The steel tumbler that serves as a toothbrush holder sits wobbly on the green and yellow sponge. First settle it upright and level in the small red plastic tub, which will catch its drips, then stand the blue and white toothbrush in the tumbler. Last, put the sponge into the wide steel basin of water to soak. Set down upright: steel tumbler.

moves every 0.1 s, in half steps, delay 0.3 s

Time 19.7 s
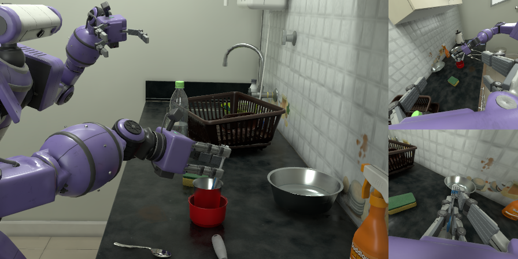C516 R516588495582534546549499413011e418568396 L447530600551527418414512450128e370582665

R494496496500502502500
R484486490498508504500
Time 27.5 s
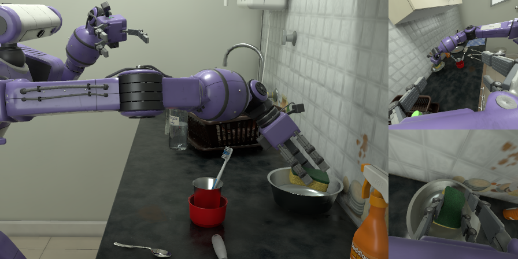C516 R579603517567573486498483401046e473547473 L447530600551527418414512450128e370582665

R500510500
hold
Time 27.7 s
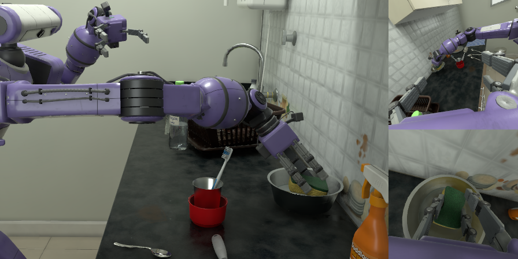C516 R579608517567573486498483401046e473549473 L447530600551527418414512450128e370582665

R500500500
hold
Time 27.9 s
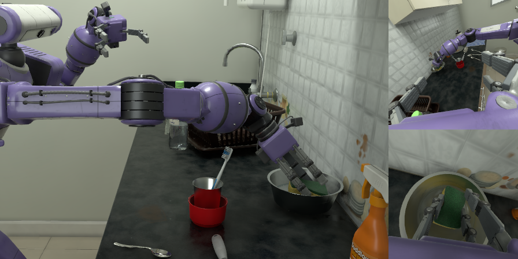C516 R579610517567573486498483401046e473550473 L447530600551527418414512450128e370582665

R500500500500500500536
hold
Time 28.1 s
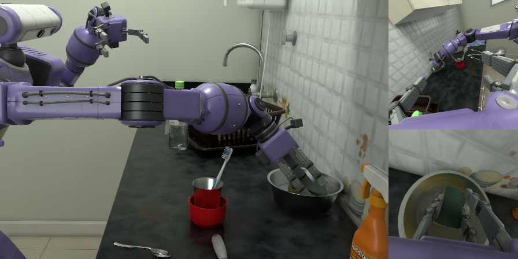C516 R579610517567573486498483401046e473550473 L447530600551527418414512450128e370582665

hold
hold
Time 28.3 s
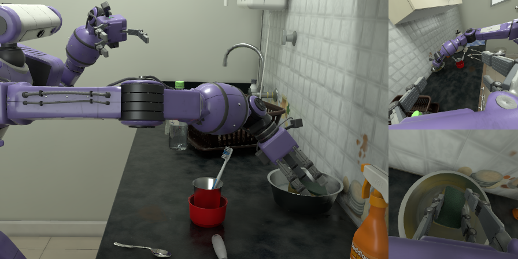C516 R579610517567573486498483401046e473550473 L447530600551527418414512450128e370582665

hold
hold
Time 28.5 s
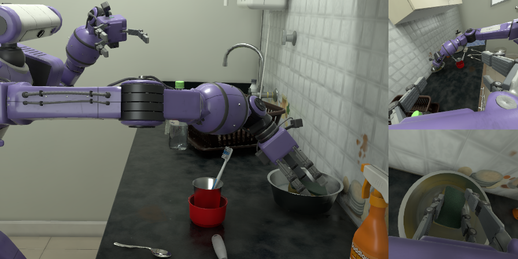C516 R579610517567573486498483401046e473550473 L447530600551527418414512450128e370582665

hold
hold
